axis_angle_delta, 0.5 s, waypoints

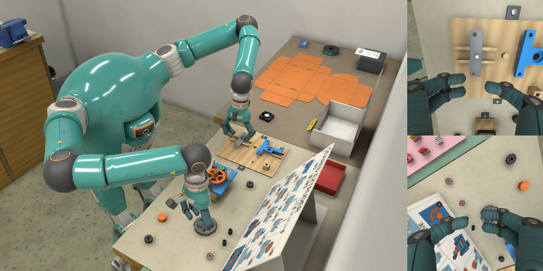R 558 -207 980, 0 0 -100, -95 32 0, 19, tips 0 -19 130, 12 17 130, -12 18 130. L 405 234 906, 1 -1 -100, 100 9 1, 28, tips 0 23 129, 12 -22 131, -12 -22 130. Base. Camera 937 -683 1783, -46 62 -64, 80 61 1

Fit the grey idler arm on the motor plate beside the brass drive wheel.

right position: 0.0 0.0 -0.1; gripper: 1.9; thumb: 0.0 0.0 0.0; index: 0.0 -0.1 0.0; middle: 0.0 -0.2 0.0
left position: -0.6 2.0 -1.0; rotation: 0.47 0.07 0.88 0.2; gripper: 2.8; thumb: 0.0 0.0 0.0; index: 0.0 0.0 0.0; middle: 0.0 0.0 0.0
base: 0.0 -0.1 0.0
